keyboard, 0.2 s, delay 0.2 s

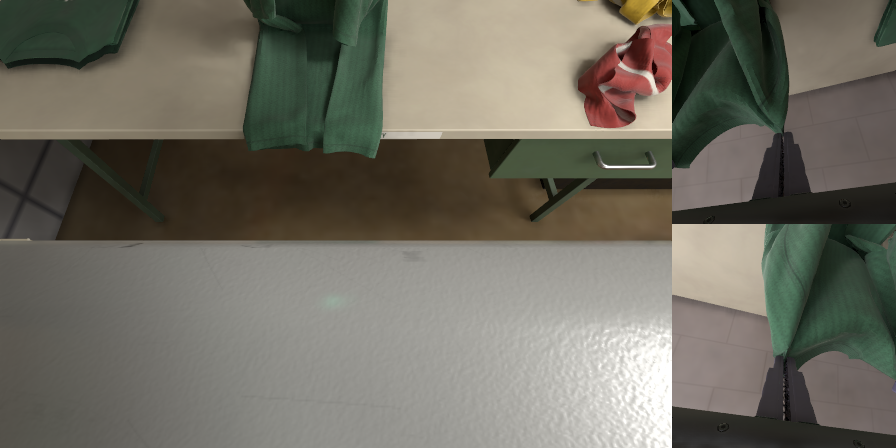R 35 140 643, -15 53 83, -98 0 -18, 3. L -163 140 644, 15 53 83, -99 0 17, 2. Base. Head 0 66. Camera 1301, 0 91 41, 100 0 0

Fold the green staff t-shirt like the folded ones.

R> z2 L> z2
